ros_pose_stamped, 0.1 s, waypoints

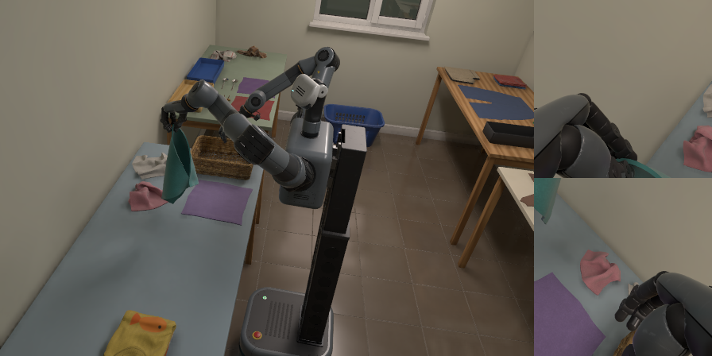R 399 -285 1094, 0 -1 -100, 97 25 0, 42, tips 17 17 124, 26 76 125, 6 76 125, -15 76 121. L 548 64 1314, 16 -4 -99, -95 27 -16, 0, tips 13 -37 123, 24 -49 124, 6 -52 126, -13 -48 121. Base. Camera 62 1423 2098, 7 -82 -57, -98 -15 9
right_pose: {position: {x: 0.3986, y: -0.2848, z: 1.0938}, orientation: {x: 0.611, y: 0.791, z: -0.002, w: 0.004}}
right_gripper: {position: 0.0421}
right_thumb: {thumb_x: 0.0171, thumb_y: 0.0174, thumb_z: 0.1240}
right_index: {index_x: 0.0262, index_y: 0.0758, index_z: 0.1248}
right_middle: {middle_x: 0.0056, middle_y: 0.0762, middle_z: 0.1251}
right_ring: {ring_x: -0.0152, ring_y: 0.0760, ring_z: 0.1212}
left_pose: {position: {x: 0.5476, y: 0.0643, z: 1.3143}, orientation: {x: -0.600, y: 0.795, z: -0.065, w: 0.051}}
left_gripper: {position: 0.0000}
left_thumb: {thumb_x: 0.0134, thumb_y: -0.0367, thumb_z: 0.1234}
left_index: {index_x: 0.0236, index_y: -0.0487, index_z: 0.1243}
left_middle: {middle_x: 0.0056, middle_y: -0.0521, middle_z: 0.1260}
left_ring: {ring_x: -0.0126, ring_y: -0.0479, ring_z: 0.1210}
base: {forward: 0.0000, left: 0.0000, turn_left: 0.000}

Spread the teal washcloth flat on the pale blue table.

right_pose: {position: {x: 0.3994, y: -0.2838, z: 1.0938}, orientation: {x: 0.618, y: 0.786, z: -0.001, w: 0.004}}
right_gripper: {position: 0.0420}
right_thumb: {thumb_x: 0.0168, thumb_y: 0.0170, thumb_z: 0.1239}
right_index: {index_x: 0.0263, index_y: 0.0758, index_z: 0.1248}
right_ring: {ring_x: -0.0148, ring_y: 0.0761, ring_z: 0.1212}
left_pose: {position: {x: 0.5474, y: 0.0648, z: 1.3150}, orientation: {x: -0.600, y: 0.796, z: -0.064, w: 0.051}}
left_thumb: {thumb_x: 0.0208, thumb_y: -0.0675, thumb_z: 0.1094}
left_index: {index_x: 0.0218, index_y: -0.0304, index_z: 0.1154}
left_middle: {middle_x: 0.0056, middle_y: -0.0397, middle_z: 0.1200}
left_ring: {ring_x: -0.0132, ring_y: -0.0486, ring_z: 0.1210}
